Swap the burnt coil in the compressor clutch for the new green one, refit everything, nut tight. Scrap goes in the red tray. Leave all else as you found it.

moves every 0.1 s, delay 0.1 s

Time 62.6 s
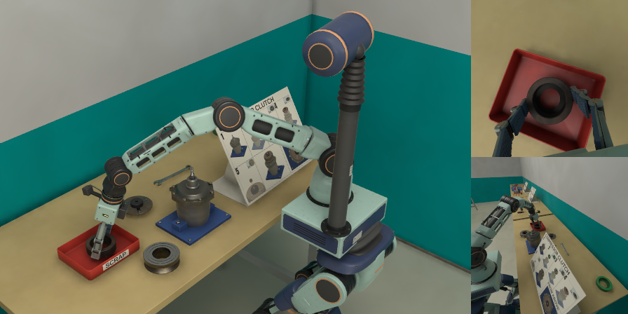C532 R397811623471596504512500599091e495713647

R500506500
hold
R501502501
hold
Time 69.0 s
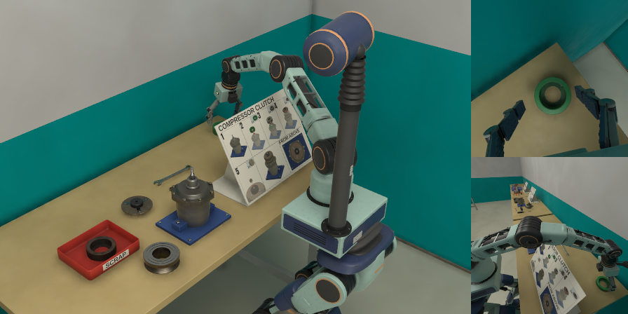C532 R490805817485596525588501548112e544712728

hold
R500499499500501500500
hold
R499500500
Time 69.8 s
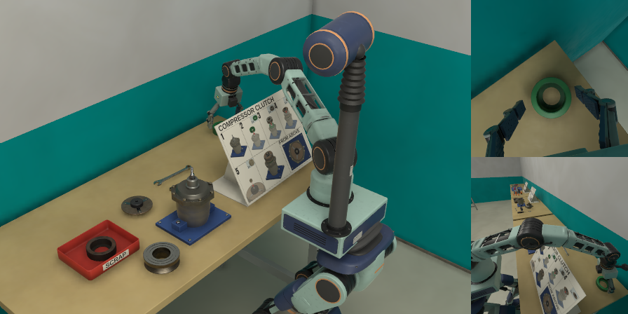C532 R490809818486596526588500547112e543715729

R500511500
R500504500
hold
R501500500500500500468
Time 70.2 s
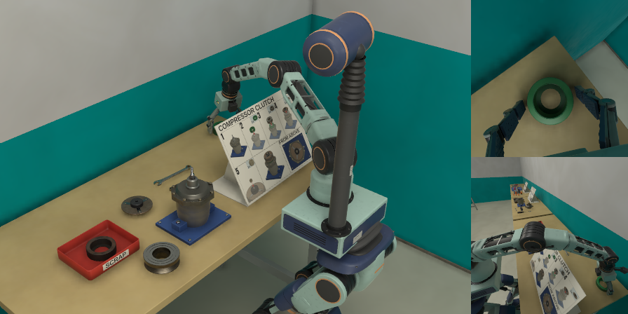C532 R490814818486596526588500547112e543717730

hold
hold
hold
hold
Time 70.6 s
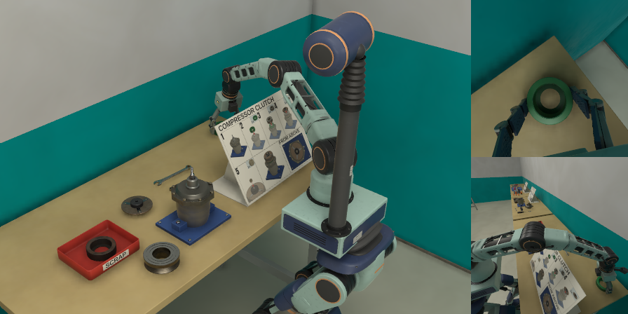C532 R491814818486596526588500547091e543717730

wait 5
R499501500
hold
hold
R499490499500499500500
R499477498
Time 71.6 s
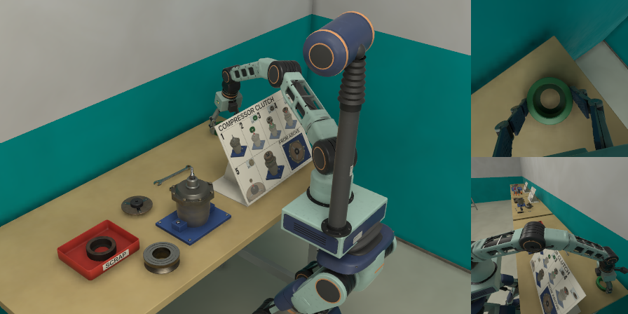C532 R491814818486596526588500547091e543717730

R496459497501498500500
R493449491500497500500
R488450482500497500500
R483456474
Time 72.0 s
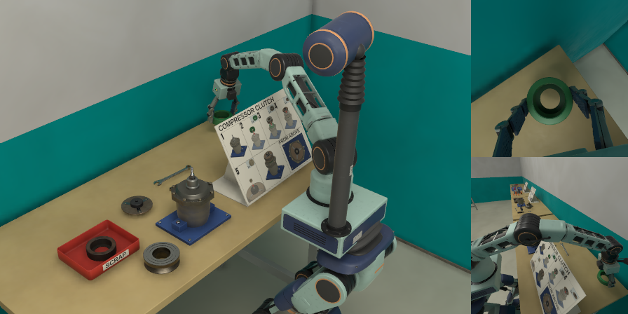C532 R488797815485596525587500550091e544710727

R477464467500497500500
R474471462500497500500
R473477458500497500500
R473479458500497500500e495480479
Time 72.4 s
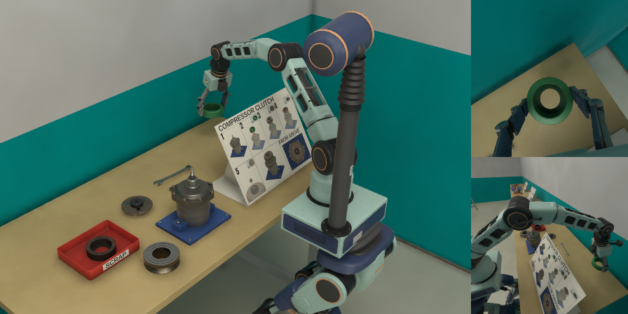C532 R478783800484595525585500553091e542697717

R471480458500497500500e495483480
R472481457499497500500
R471480456499497500500
R472480457500497500500
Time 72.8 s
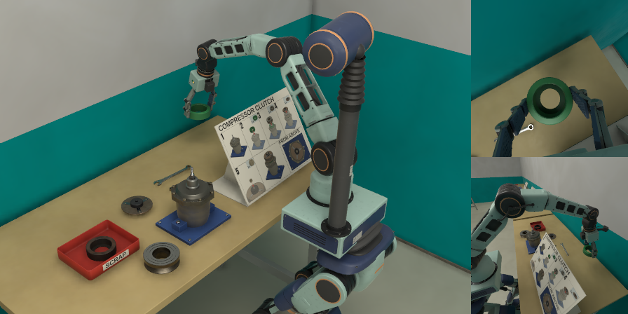C532 R466775781483596524582500557091e540688707

R474481456500497500500
R475482455500497500500
R477482454500497500500
R478482453499497500500
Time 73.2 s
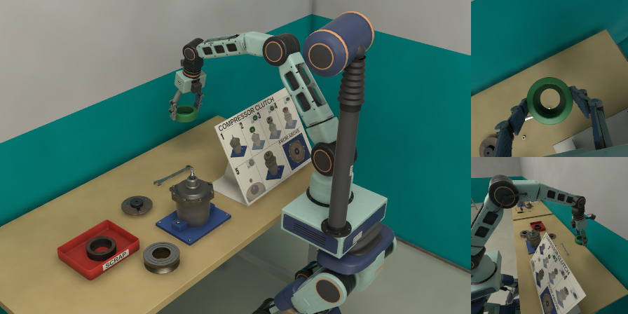C532 R454768762482595524579500561091e536682697

R482483452499497500500
R484484451500497500500
R486484448500497500500
R489485448500497500500
